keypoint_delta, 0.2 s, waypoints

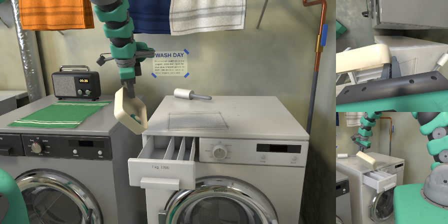R -137 224 945, 4 94 35, -11 -34 93, 2. Camera 1221, -1 30 95, 100 3 0

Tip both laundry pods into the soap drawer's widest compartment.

R495500498496502496496499505
